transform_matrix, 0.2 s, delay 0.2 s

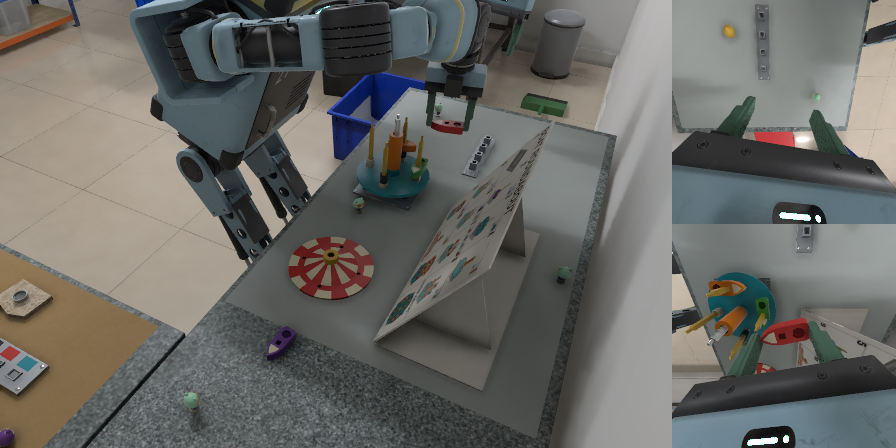R 452 13 995, 0 -1 -100, 98 22 0, 65. L 449 350 1031, -5 -25 -97, -98 20 0, 77. Base. Camera 685 -930 1549, -35 66 -66, 88 47 0
right matrix: -0.220 0.976 -0.002 0.452 0.976 0.220 -0.005 0.013 -0.005 -0.003 -1.000 0.995; gripper: 0.065
left matrix: -0.196 -0.979 -0.055 0.449 -0.948 0.204 -0.245 0.350 0.251 0.004 -0.968 1.031; gripper: 0.077
base: 0.000 0.000 0.000

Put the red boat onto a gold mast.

right matrix: -0.055 0.998 -0.015 0.384 0.998 0.055 -0.003 -0.051 -0.002 -0.015 -1.000 0.993; gripper: 0.055
left matrix: -0.196 -0.979 -0.055 0.449 -0.948 0.204 -0.244 0.350 0.250 0.004 -0.968 1.031
